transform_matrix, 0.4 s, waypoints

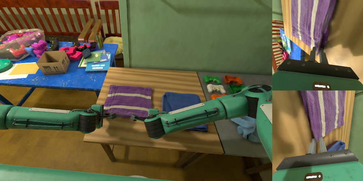R 499 -49 807, 65 -1 -76, 76 0 65, 14. L 500 225 808, 66 1 -75, -75 0 -66, 14. Base. Head 5 49. Camera 133 8 1439, 66 5 -75, 8 -100 0
right matrix: 0.003 0.756 0.654 0.499 1.000 0.004 -0.009 -0.049 -0.010 0.654 -0.756 0.807; gripper: 0.014
left matrix: 0.006 -0.750 0.661 0.500 -1.000 -0.002 0.007 0.225 -0.004 -0.661 -0.750 0.808; gripper: 0.014
base: 0.000 0.000 0.000
head: 0.081 0.850

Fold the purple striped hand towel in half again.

right matrix: 0.003 0.758 0.653 0.499 1.000 0.004 -0.009 -0.049 -0.010 0.653 -0.758 0.809; gripper: 0.022
left matrix: 0.007 -0.752 0.659 0.500 -1.000 -0.002 0.007 0.225 -0.004 -0.660 -0.752 0.810; gripper: 0.022
